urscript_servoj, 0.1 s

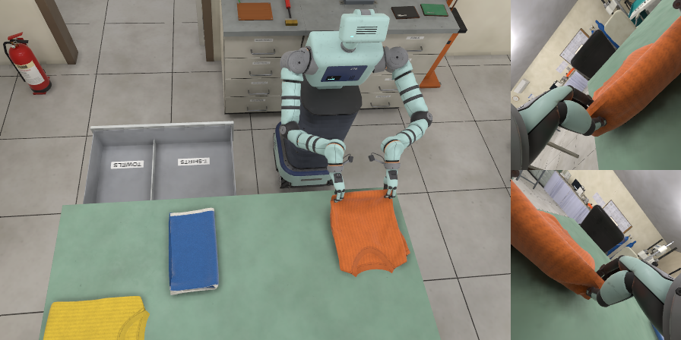R joints 59 16 -15 88 30 -93 58, 690 -114 901, 31 0 -95, 95 0 31, 4, tips 13 35 102, 19 51 105, 3 51 105. L joints 71 35 -44 88 46 -87 81, 691 100 903, 30 0 -95, -95 0 -30, 3, tips 14 -34 103, 18 -50 105, 2 -50 104. Torso joints 172. Base. Camera 1308 -602 2289, -48 10 -87, 10 99 6
servoj([1.0246, 0.2724, -0.2578, 1.5437, 0.5214, -1.6184, 1.0046]) # right
rq_move(243) # right
set_thumb([0.013, 0.035, 0.102]) # right
set_index([0.019, 0.051, 0.105]) # right
set_middle([0.003, 0.051, 0.105]) # right
servoj([1.2441, 0.6170, -0.7700, 1.5319, 0.8010, -1.5121, 1.4224]) # left
rq_move(245) # left
set_thumb([0.014, -0.034, 0.103]) # left
set_index([0.018, -0.050, 0.105]) # left
set_middle([0.002, -0.050, 0.104]) # left
set_torso([0.172])
set_base([0.000, 0.000, 0.0000])

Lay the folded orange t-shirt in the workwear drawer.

servoj([1.0294, 0.2727, -0.2542, 1.5427, 0.5253, -1.6232, 1.0033]) # right
rq_move(255) # right
set_thumb([0.018, 0.065, 0.084]) # right
set_index([0.016, 0.027, 0.093]) # right
set_middle([0.004, 0.040, 0.099]) # right
servoj([1.2469, 0.6176, -0.7682, 1.5322, 0.8007, -1.5128, 1.4217]) # left
rq_move(255) # left
set_thumb([0.018, -0.067, 0.083]) # left
set_index([0.017, -0.027, 0.093]) # left
set_middle([0.004, -0.038, 0.098]) # left
